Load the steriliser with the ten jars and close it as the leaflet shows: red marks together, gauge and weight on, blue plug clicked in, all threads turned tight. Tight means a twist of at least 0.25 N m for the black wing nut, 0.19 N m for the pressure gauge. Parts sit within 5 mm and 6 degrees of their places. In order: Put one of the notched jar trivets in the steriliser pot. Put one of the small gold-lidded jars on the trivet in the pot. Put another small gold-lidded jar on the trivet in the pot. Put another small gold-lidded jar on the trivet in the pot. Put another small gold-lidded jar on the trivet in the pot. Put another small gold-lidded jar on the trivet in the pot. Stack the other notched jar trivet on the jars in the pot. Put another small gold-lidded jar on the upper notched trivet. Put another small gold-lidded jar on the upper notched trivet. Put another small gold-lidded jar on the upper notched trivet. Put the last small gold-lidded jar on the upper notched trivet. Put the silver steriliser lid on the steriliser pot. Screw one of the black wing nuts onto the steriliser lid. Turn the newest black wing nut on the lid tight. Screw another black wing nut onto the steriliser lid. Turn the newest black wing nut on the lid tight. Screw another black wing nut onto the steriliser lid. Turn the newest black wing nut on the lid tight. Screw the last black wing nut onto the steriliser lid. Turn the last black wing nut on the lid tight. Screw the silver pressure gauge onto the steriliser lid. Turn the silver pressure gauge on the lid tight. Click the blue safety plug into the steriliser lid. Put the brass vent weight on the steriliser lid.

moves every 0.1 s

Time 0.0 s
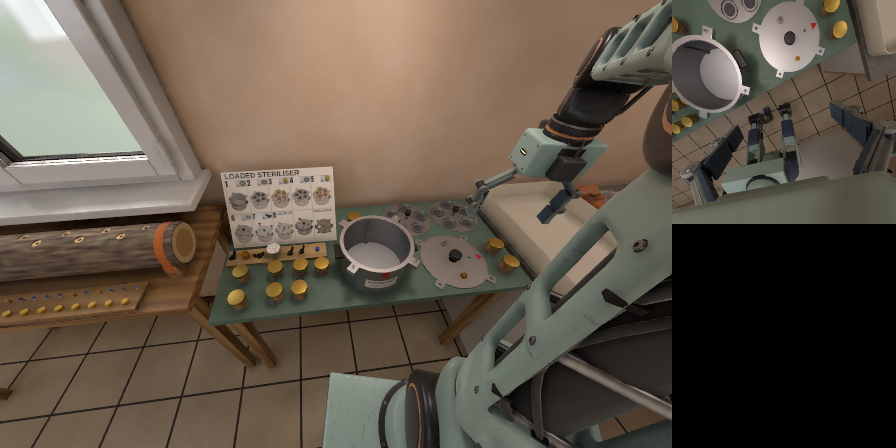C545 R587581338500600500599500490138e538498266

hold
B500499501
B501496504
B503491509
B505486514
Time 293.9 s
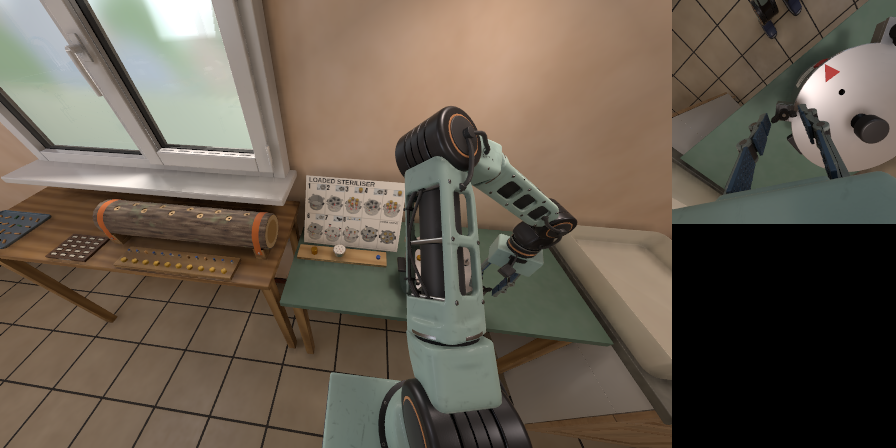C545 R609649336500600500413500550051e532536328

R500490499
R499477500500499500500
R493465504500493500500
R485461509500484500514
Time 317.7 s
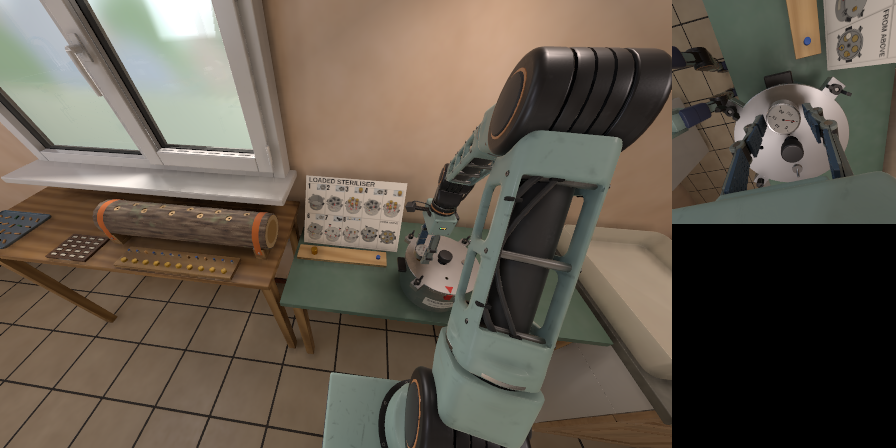C545 R568644365500600499496501600065e547514305

R500500500500445500500
R500500500500446500500
R500500500500445500500e512500495
R500500500500457500500
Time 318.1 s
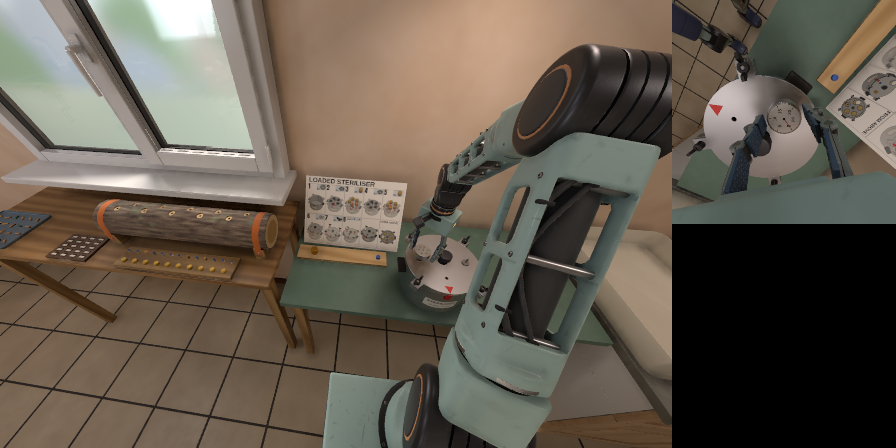C545 R568644365501600499424501565065e553514303

R500500500500480500500
R500500500500495500482
hold
hold
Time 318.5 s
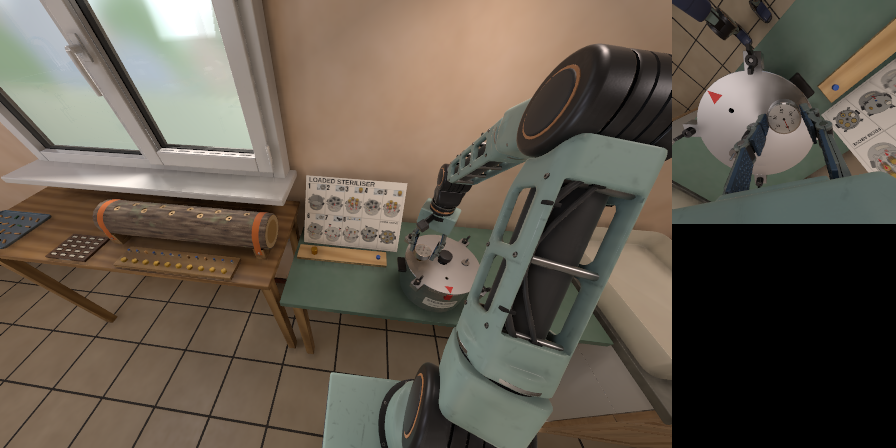C545 R568644365501600499418501557053e554514302

hold
hold
hold
R501500500500513500494
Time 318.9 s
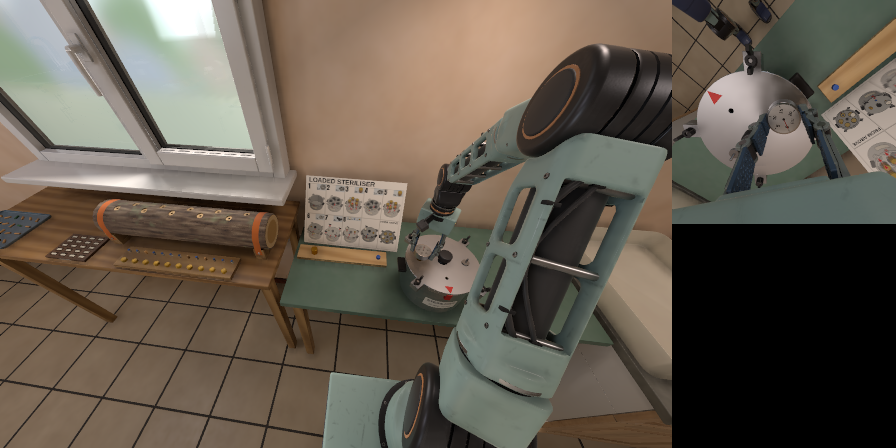C545 R568644365501600499420501560052e554514302

R501500500500536500500
R500500500500550500500
R500500500500554500500
R500500500500555500500
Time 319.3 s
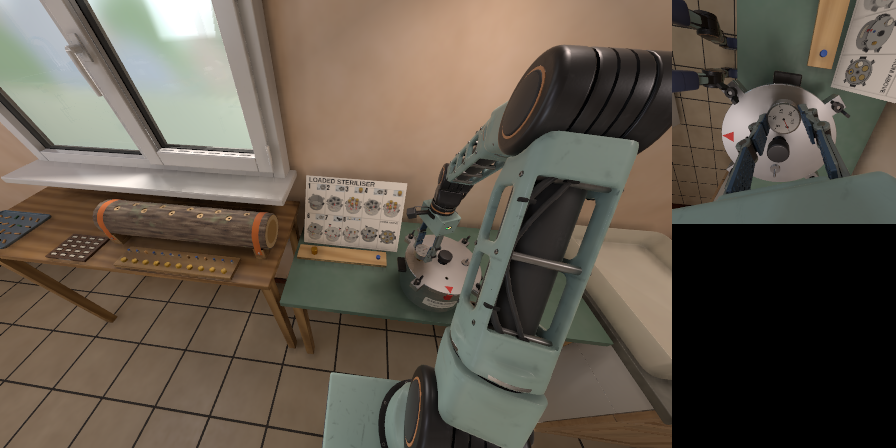C545 R568644365500600499481501598052e549514304

R500500500500555500500
R500500500500556500500e482500506
R500500501500555500500
R500500501500554499500
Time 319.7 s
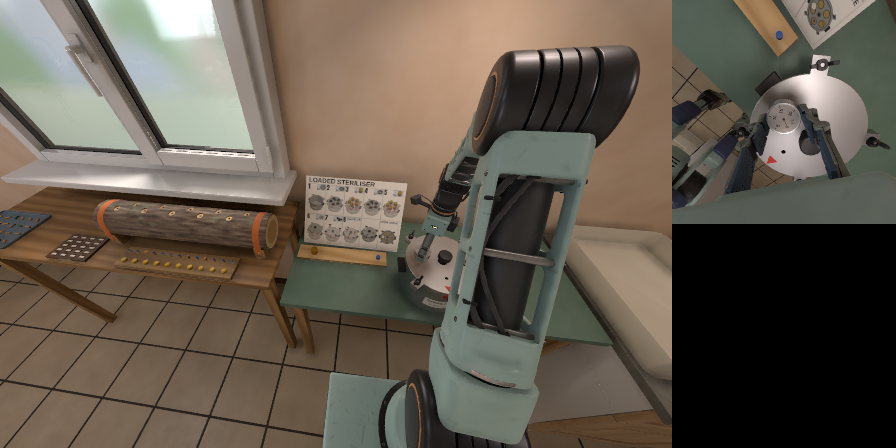C545 R568644365500600499561501579052e542515306

R500500501500554499500
R500500501500555500500
R500500501500555500500
R500500502500555499500
